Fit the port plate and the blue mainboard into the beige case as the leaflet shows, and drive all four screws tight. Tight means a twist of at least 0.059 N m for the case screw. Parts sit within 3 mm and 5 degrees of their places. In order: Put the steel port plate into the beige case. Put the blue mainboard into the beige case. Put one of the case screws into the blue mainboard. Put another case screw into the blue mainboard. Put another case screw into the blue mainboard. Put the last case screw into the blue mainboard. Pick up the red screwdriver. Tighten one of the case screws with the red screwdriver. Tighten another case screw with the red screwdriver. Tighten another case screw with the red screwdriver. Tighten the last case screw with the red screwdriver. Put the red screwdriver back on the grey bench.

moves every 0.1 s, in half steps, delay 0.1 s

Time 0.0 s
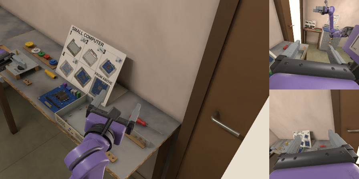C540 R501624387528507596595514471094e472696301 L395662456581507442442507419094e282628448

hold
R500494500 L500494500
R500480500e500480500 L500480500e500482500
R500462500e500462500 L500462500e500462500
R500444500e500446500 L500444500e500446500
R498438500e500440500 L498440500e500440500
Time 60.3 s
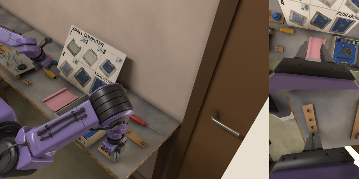C540 R497739417500600500567500574007e495614371 L416700512533587538576500435046e318632501

R499440508
R496422520e481460470
R490424545e481470492
R487438575e482482524
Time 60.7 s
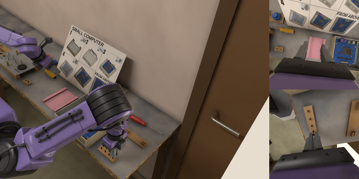C540 R497731418500600501567499574007e492608367 L416700512533587538576500435046e318632501

R482462607498498500500e486504561
R478482628e488520585
R475494640e486532599
R472500644502498500500e482538601
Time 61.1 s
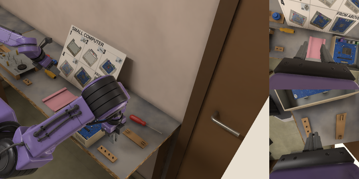C540 R495724431500600499566500575007e490609374 L416700512533586538576500435046e318632501

R472500646e478544600
R472502642e475548596
R476512622e476552586
R481526595502498500500e479550570
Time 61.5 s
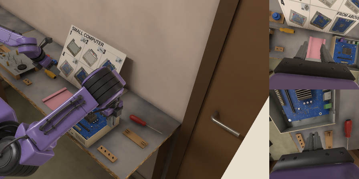C540 R490724454500600499566500575007e487615390 L416700512533586538576500435046e318632501

R488544559e487548551
R495552530e497544534
R501544510502500500500e500530518
hold
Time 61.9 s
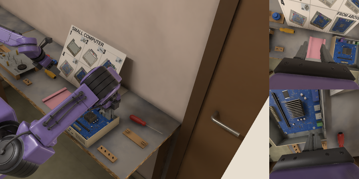C540 R488730466500600500565500576007e485624400 L416700512533587538576500435046e318632501

hold
hold
hold
hold
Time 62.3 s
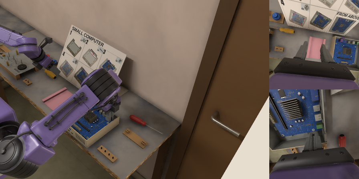C540 R488733466500600500565500576007e485625401 L416700512533587538576500435046e318632501

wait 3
R496516502
R494532501
R492540501
R496534502
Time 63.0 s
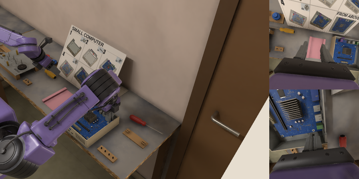C540 R488734466500600500565500576007e485626401 L416700512533586538576500435046e318632501

R498526502
R498520500
hold
hold
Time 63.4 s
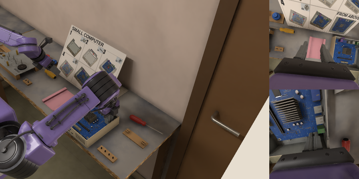C540 R487740466500600500565500576007e485630403 L416700512533587538576500435046e318632501

hold
R500502500500500500515
R500502500500500500508
R500500500500500500497
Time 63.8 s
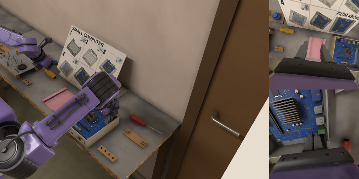C540 R487740466500600500565500576017e485630403 L416700512533587538576500435046e318632501

R500486500
R500464500
R502436500
R506410501498500498512
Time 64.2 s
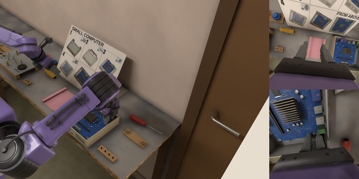C540 R487739466500600500565500576018e485629403 L416700512533587538576500435046e318632501

R532406505495496493500e488450483
R569416511489492487500e484470498
R607444518484490480500e480500520
R634472523480488476500
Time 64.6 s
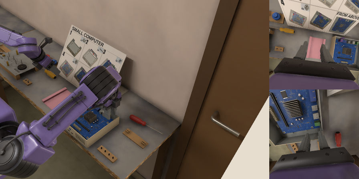C540 R493724467504600498564499577030e483622400 L416700512533586538576500435046e318632501

R642496526480486474500
R640514524480486474500
R622520522482488476500
R603522518484490478500
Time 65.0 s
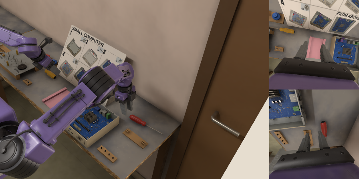C540 R512722471516598489559500581030e481629406 L416700512533587538576500435046e318632501

R571518513489492485500
R541512508
hold
hold
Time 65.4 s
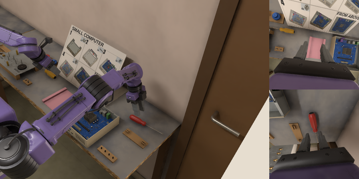C540 R525725473525595483555501583030e479641411 L416700512533587538576500435046e318632501

hold
hold
hold
R515514489500500500496
R530526479
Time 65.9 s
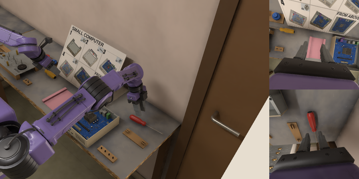C540 R526726473526595483555500584030e479642412 L416700512533587538576500435046e318632501

R549542467
R560548462
R560550460500498498500
R552548465
